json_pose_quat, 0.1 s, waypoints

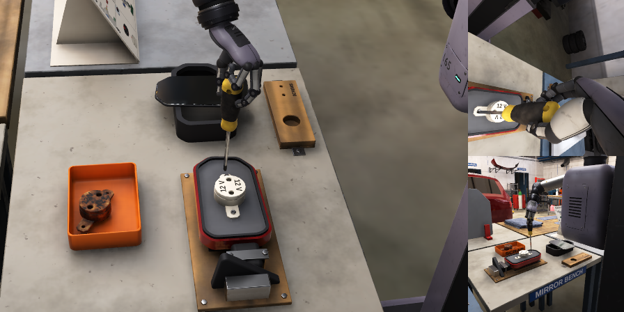R 454 -70 237, 22 18 -96, -71 70 -3, 25, tips 12 18 104, 21 56 105, 5 56 105, -8 36 47. Base. Camera 665 870 969, -17 -73 -67, -98 18 6
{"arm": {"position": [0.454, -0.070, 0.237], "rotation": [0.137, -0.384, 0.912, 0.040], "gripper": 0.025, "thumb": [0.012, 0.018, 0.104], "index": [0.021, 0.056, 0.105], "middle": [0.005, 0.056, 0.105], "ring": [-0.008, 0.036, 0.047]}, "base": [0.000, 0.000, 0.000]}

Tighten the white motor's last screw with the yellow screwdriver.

{"arm": {"position": [0.453, -0.070, 0.238], "rotation": [0.117, -0.653, 0.743, 0.087], "gripper": 0.010, "thumb": [0.017, 0.047, 0.094], "index": [0.018, 0.041, 0.100], "middle": [0.004, 0.043, 0.099]}}
